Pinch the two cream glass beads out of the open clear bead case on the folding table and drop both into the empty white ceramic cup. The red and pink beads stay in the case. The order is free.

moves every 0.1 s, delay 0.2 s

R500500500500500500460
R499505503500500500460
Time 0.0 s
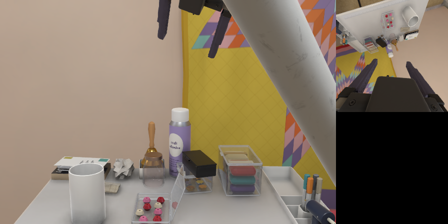C513 R507508403491568573408467519080e583446357

R498513507499500500460
R496525513497502500465
R493537520493504500500
R492545525490506500500
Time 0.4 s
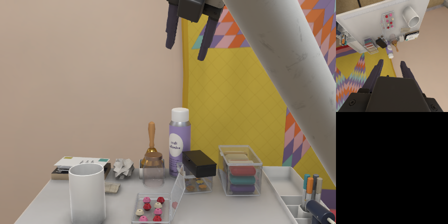C513 R506514406492569572408467521033e580447357

R492546527489507499500
R491546527489507499500
R491546527489507500500
R491545527489507500500
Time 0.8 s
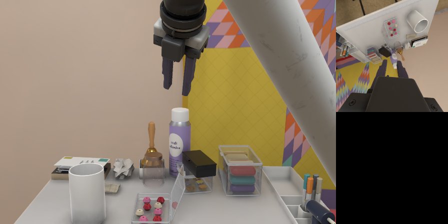C513 R502534418499580560411473536026e564449362

R491545527488507500500
R491545527488507500500
R491545526489507500500
R491546525489507500500
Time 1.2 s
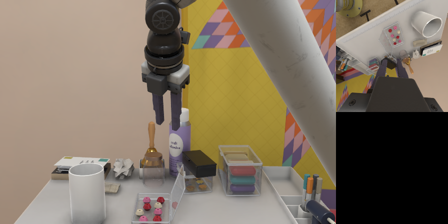C513 R499555430506590544415481550026e548456375

R492547524489507500500
R493548523489507500500
R494549521489507500500
R496548517490506500500
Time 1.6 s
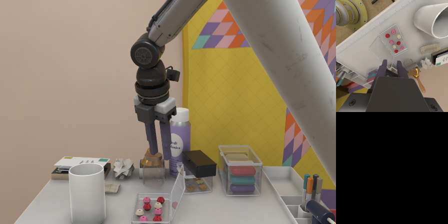C513 R495576441510596526422491562026e534469391

R497546513492505500500
R498537509495503500500
R500525505
R500513502
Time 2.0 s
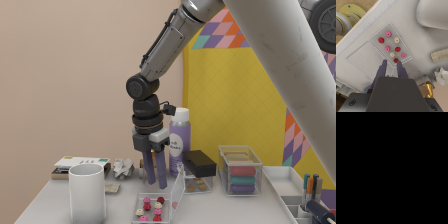C513 R494596447512598513427500568026e526484404

R500505500
hold
hold
R500501500
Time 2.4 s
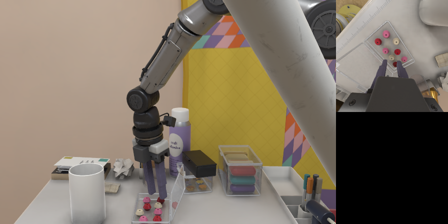C513 R494599447512598513427500568026e525486405

R501506500
R501511501
R501514501
R501515501
R501511500
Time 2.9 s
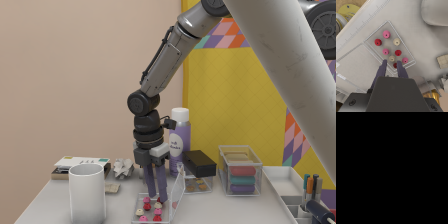C513 R494602448512598513427500568026e524489407

R500507500
hold
hold
R500500500500500500474
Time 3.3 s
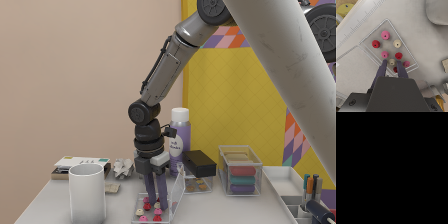C513 R494607448512598513427500568026e523491407

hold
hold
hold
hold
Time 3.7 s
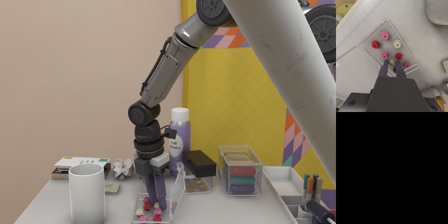C513 R494607448512598513427500568018e523491407

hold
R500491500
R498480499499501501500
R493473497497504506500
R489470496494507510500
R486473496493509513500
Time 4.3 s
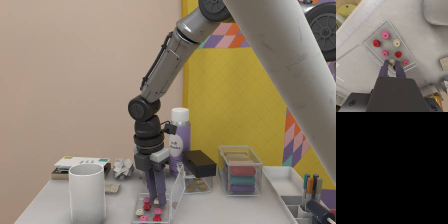C513 R493601447510599512428499569018e526486406

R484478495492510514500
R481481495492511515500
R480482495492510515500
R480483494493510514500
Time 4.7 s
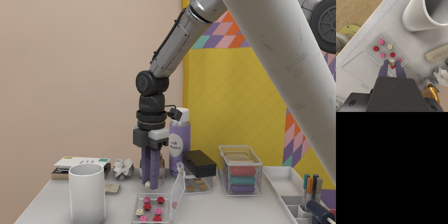C513 R487590445491600501439494579019e532479406

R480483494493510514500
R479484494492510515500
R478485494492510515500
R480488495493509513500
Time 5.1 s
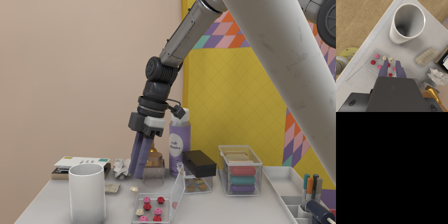C513 R478582443469595493454491588008e536477406

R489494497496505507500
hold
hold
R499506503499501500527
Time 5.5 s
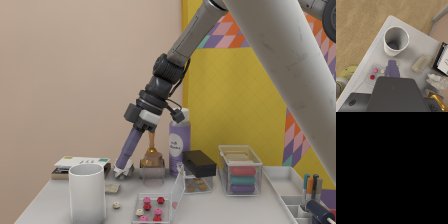C513 R471578441455589490464492593000e537476406

R498513506498503500500
R497524512496507499500
R496533516495509499500
R495535516496507499500
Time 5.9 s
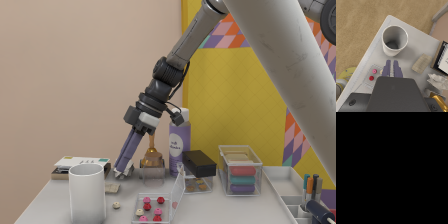C513 R471582443454588489468495594022e535481409

R495532513498504500500
R496524508
R498515503500500500500
R498507501
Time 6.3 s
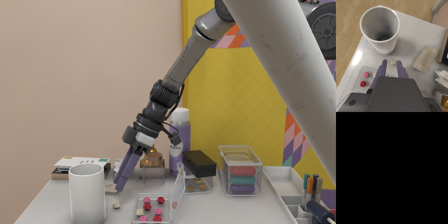C513 R469597449454588489476500597027e531493416

hold
hold
hold
R499505500
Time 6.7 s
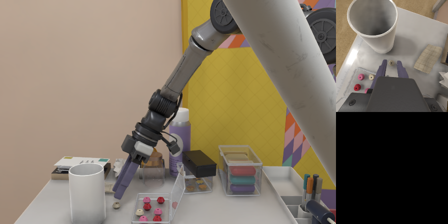C513 R468600450454588489476500597027e531494417

R498511499
R498515499
R498515500
R498512499
R498507499
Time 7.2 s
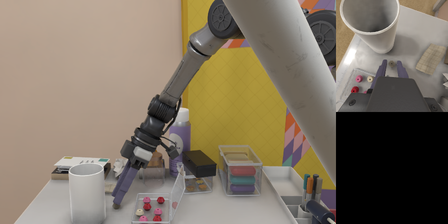C513 R467605450454588489476500597027e529498418

hold
hold
R501500500500500500473
hold
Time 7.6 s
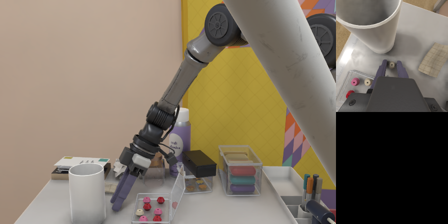C513 R467607449454588489476500597027e528500418

hold
hold
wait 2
R501492501
R503481501500501501500
